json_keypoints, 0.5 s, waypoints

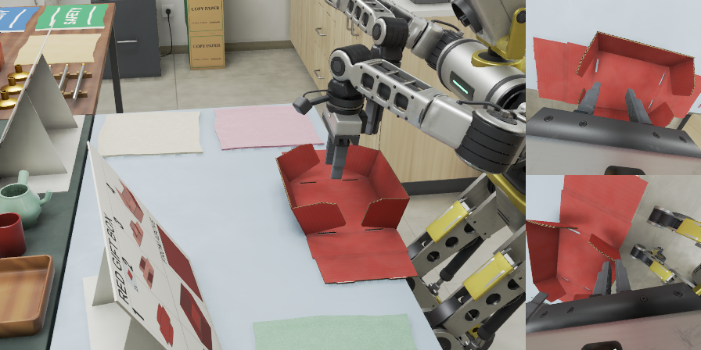R 305 -4 118, 16 10 -98, -82 -55 -19, 9. L 434 171 128, 9 -5 -99, -5 -100 5, 45. Base. Camera 753 1302 739, -14 -87 -48, -99 16 -1
{"right": {"points": [286.2, -15.7, 235.7, 317.2, 3.8, 120.6, 293.5, -12.0, 115.1]}, "left": {"points": [422.7, 176.8, 247.7, 432.0, 138.1, 129.8, 435.2, 203.3, 126.8]}, "base": [0.0, 0.0, 0.000]}

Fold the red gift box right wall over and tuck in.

{"right": {"points": [294.7, -76.3, 220.5, 321.8, -41.3, 108.0, 303.7, -63.5, 100.7]}, "left": {"points": [403.0, 166.0, 227.4, 410.1, 130.1, 108.6, 413.2, 195.4, 107.0]}}
